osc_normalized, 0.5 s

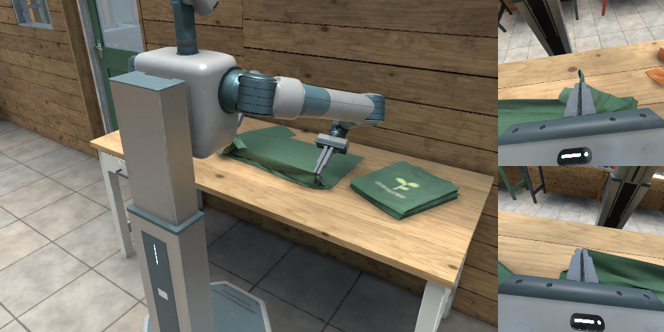R 462 -250 881, -83 0 -56, 0 100 0, 4. L 478 192 951, -66 0 -76, 0 100 1, 5. Base. Camera -791 -862 1648, 70 54 -47, 59 -80 -3

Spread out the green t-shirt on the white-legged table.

[0.107, 0.003, -0.080, -0.008, 0.048, -0.005, 0.90, 0.244, -0.001, -0.227, 0.001, 0.074, 0.003, 0.90, 0.000, 0.000, 0.000]
